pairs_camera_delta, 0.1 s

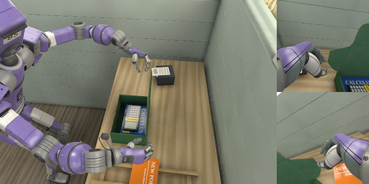R 23 206 847, 37 -24 90, 91 30 -29, 24, tips 15 27 125, 21 67 125, 4 67 125, -12 67 122. L 23 -126 1168, 18 98 12, -98 18 1, 22, tips 15 -29 124, 21 -65 125, 4 -66 125, -13 -67 122. Base. Camera 984, -1 -68 -74

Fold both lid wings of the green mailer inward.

R: position x=+0 y=+0 z=+0 grip=+1 thumb thumb_x=+0 thumb_y=+0 thumb_z=+0 middle middle_x=+0 middle_y=+0 middle_z=+0 ring ring_x=+0 ring_y=+0 ring_z=+0 | L: position x=+27 y=-4 z=-4 rotation rx=-9.0 ry=-2.4 rz=+1.0 grip=+2 thumb thumb_x=+0 thumb_y=+2 thumb_z=+0 index index_x=+0 index_y=-1 index_z=+0 middle middle_x=+0 middle_y=+0 middle_z=+0 ring ring_x=+0 ring_y=+0 ring_z=+0 | base forward=+0 left=+0 turn_left=+0.0
